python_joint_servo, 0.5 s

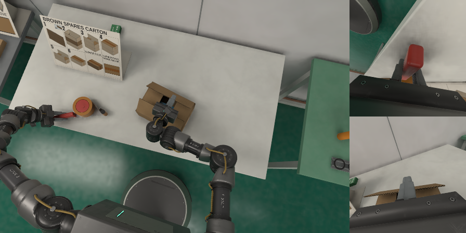R joints 68 -1 -99 85 9 -93 -87, 641 61 220, 92 -11 -36, -12 -99 0, 0. L joints 56 75 -106 59 -20 48 36, 403 628 23, 31 -52 -79, 85 53 -1, 22. Torso joints 790. Base. Camera 337 -47 1271, 20 7 -98, 31 -95 0
right.servo_j([1.184, -0.024, -1.732, 1.492, 0.150, -1.630, -1.513])
right.gripper.move(0.000)
left.servo_j([0.975, 1.313, -1.855, 1.038, -0.356, 0.838, 0.627])
left.gripper.move(0.022)
torso.move(0.790)
base.move(0.000, 0.000, 0.000)

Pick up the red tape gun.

right.servo_j([1.181, -0.024, -1.728, 1.485, 0.148, -1.624, -1.515])
left.servo_j([1.284, 1.366, -1.877, 1.155, -0.711, 0.774, 0.398])
left.gripper.move(0.000)
